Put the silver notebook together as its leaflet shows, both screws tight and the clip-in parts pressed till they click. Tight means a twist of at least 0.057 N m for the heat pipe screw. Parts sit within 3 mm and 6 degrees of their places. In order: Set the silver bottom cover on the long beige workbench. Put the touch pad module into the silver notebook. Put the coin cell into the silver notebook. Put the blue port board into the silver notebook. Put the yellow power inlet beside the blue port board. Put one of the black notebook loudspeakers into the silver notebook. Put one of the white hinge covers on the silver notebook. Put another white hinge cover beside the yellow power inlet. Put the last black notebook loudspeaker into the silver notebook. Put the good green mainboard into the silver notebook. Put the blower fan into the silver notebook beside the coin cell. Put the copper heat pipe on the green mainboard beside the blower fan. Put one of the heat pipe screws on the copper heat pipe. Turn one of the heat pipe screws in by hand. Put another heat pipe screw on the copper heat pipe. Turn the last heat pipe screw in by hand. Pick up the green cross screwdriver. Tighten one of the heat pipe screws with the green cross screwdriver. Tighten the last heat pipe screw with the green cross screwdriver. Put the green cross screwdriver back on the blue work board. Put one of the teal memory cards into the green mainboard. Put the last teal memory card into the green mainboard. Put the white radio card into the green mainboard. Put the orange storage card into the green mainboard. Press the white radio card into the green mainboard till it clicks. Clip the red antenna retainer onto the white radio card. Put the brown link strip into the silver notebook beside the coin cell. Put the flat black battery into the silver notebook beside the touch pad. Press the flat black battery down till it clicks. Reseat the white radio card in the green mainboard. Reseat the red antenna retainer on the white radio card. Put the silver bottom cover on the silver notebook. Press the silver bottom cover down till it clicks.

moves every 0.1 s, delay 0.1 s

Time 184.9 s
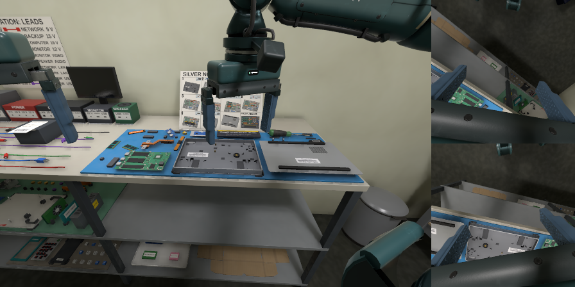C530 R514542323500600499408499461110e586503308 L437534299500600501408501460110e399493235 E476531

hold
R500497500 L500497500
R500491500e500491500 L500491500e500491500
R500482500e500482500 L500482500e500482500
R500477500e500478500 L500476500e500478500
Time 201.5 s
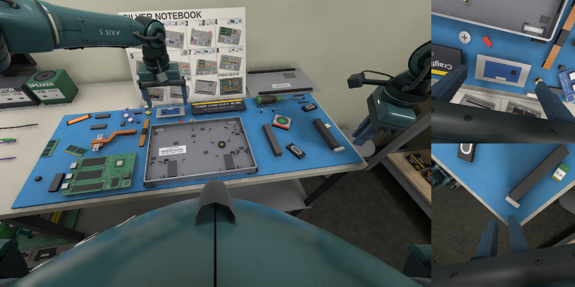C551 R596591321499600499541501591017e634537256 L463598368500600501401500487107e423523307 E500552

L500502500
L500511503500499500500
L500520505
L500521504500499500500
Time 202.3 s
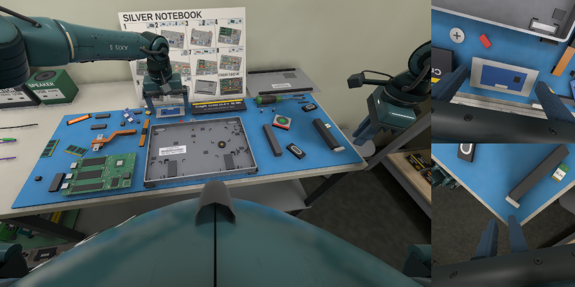C551 R596591321499600499541501591017e634537256 L463607369500600501401500485107e425529309 E500552

L500500500500500500480
hold
hold
hold
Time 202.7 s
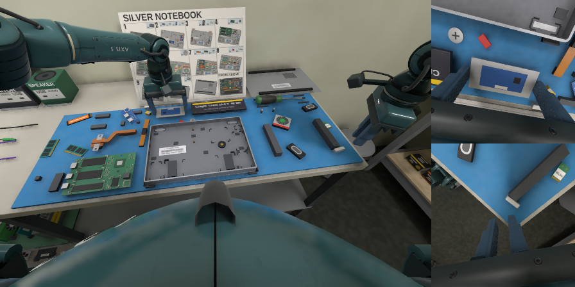C551 R596591321499600499541501591017e634537256 L463608369500600501401500485099e425529309 E500552

L500498500
L500492500
L501484499
L503478494500498500500
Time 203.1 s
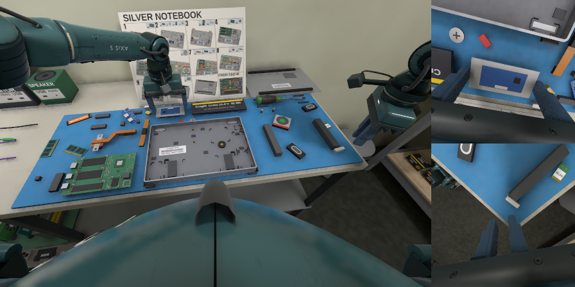C551 R596591321499600499541501591017e634537256 L463606369500600501401500486099e424527308 E500552

L506476489499493500500
L507483487499481500500
L508492486500470500500e499483495
L509497483500465500500e496488495
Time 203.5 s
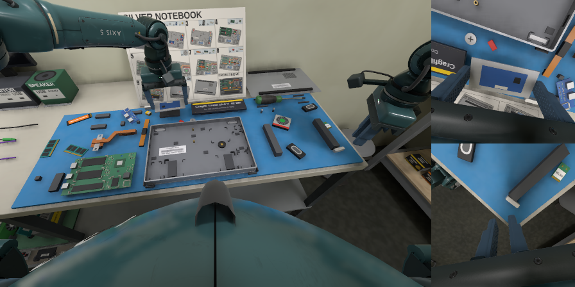C551 R596591321499600499541501591017e634537256 L465598366500600501404500472099e423522307 E500552

L511498480500463500500e493494496
L511500478500463500500e495492496
L512500478500464500500e499489496
L513500477500463500500e498492496
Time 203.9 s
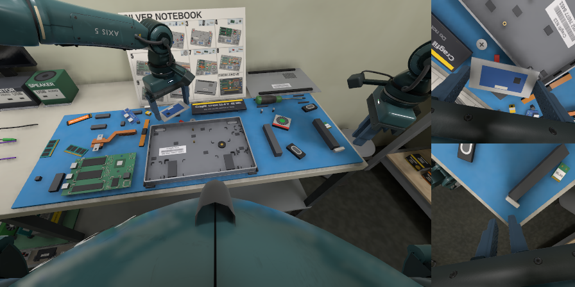C551 R596591321499600499541501591017e634537256 L470597356500600501438501422099e421516304 E500552

L512500477500463500500e497494497
L511499478500464499500
L512499478500463499500
L513500477499463500500e503492498
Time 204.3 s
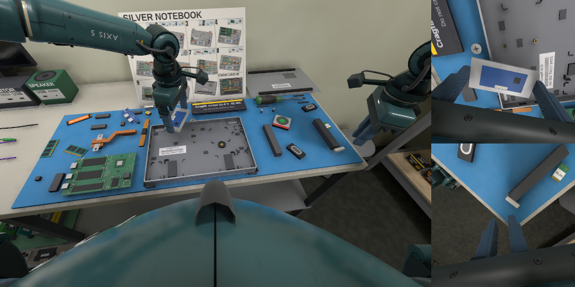C551 R596591321499600499541501591017e634537256 L476597346501600501489501401099e420512303 E500552

L513500477499464500500e502496499
L512500478500464500500
L512500478500463500500
L512500477500463500500
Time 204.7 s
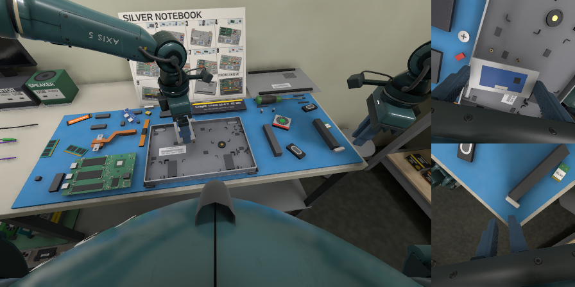C551 R596591321499600499541501591017e634537256 L481597336501600501543500410099e422508302 E500552

L512499477500463500500e508489497
L512500477500463500500e506495499
L513500477499463500500
L512500478499464500500
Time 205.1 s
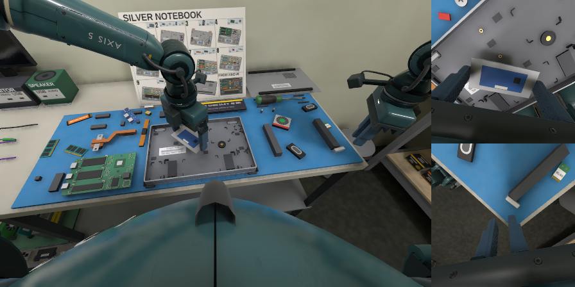C551 R596591321499600499541501591017e634537256 L486597327501600501581500441099e425505301 E500552

L511500480500463500500
L509500483500463500500
L508501485500466500500
L507507486500477500500
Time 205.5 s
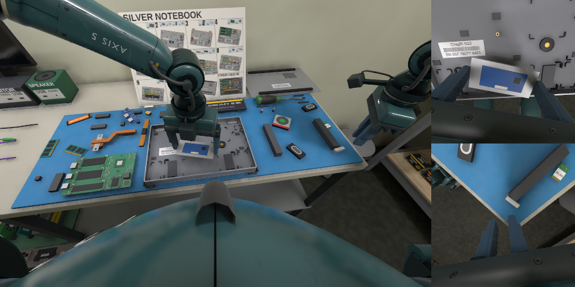C551 R596591321499600499541501591017e634537256 L490597318501600501600499492099e430500300 E500552

L506511487500490500500
L504508493500497500500
hold
L500500500
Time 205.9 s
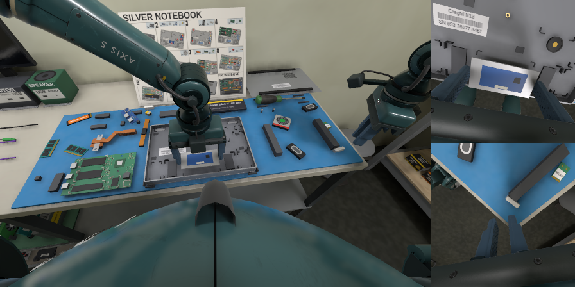C551 R596591321499600499541501591017e634537256 L493601313501600501599499514099e436498299 E500552

hold
L500501500
L500508500
L500515500
L500516500
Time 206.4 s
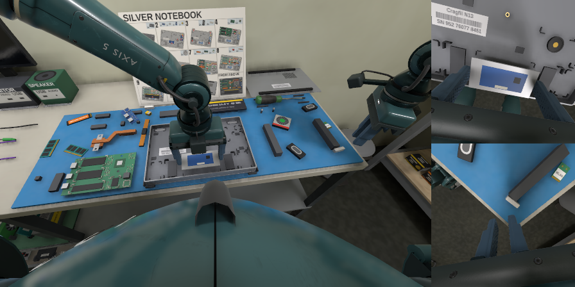C551 R596591321499600499541501591017e634537256 L493603313500600501599499514099e437500301 E500552

L500512501
L500508500e497509505
L501505500e494510505
L500504500
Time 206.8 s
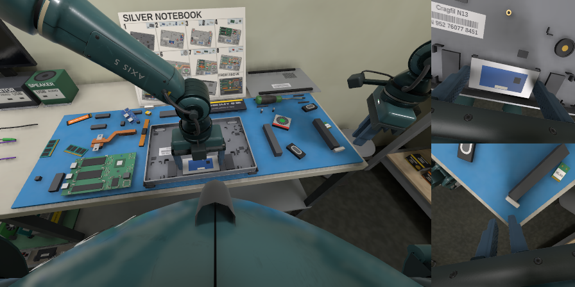C551 R596591321499600499541501591017e634537256 L493608313501600501599499514099e437504303 E500552

L500504500
L500506499
L499508499e498509504
L499510499e496512505
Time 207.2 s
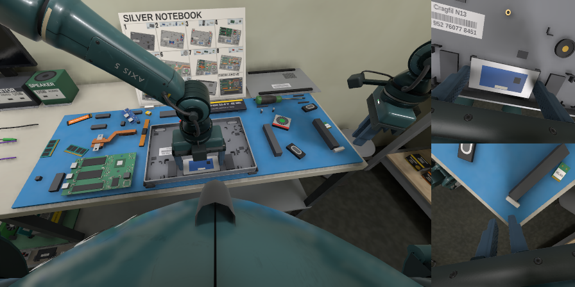C551 R596591321499600499541501591017e634537256 L493608313501600501599499514099e436505304 E500552

L499511499e497512505
L499510499e499509504
hold
hold
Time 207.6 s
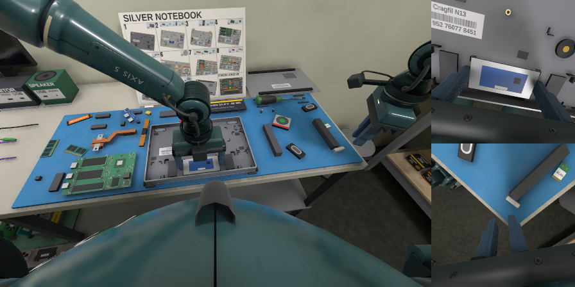C551 R596591321499600499541501591017e634537256 L493609314501600501599499514099e435507305 E500552

L499512499
L499514498
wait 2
L499511499
L499508499
L500504499
L500502500499500500510
L500501500499500500505
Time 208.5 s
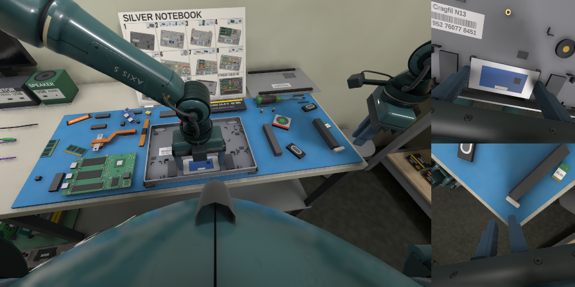C551 R596591321499600499541501591017e634537256 L493608313500600501599499514099e434507304 E500552

L501501500500500499500
hold
L500500500
L500496500
